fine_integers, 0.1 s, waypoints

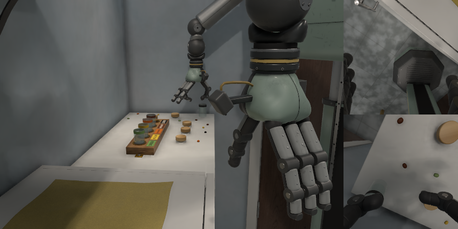R 71 -640 86, 0 1 -100, 100 5 0, 46, tips 0 -32 129, 23 102 129, 0 31 131, -23 103 129. L 432 219 169, 0 0 -100, 0 -100 0, 126, tips 0 76 145, 23 -74 147, 0 -74 147, -23 -74 147. Base. Camera 711 522 360, -40 -88 -25, -91 41 -2
7065,-63971,8589,-21636,-22694,-27,4571,0,-3238,12915,2303,10224,12920,0,3103,13059,-2303,10265,12913,43205,21929,16940,-31415,-4,24,12610,0,7575,14486,2303,-7408,14653,0,-7408,14653,-2303,-7408,14653,0,0,0

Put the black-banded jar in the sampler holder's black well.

2517,-66742,7389,-21536,-22829,-28,4585,0,-3327,12848,2303,10199,12950,0,3126,13047,-2303,10225,12961,43237,21920,16981,-31422,-3,15,12610,0,7575,14485,2303,-7408,14653,0,-7408,14653,-2303,-7408,14653,-53,-43,-2
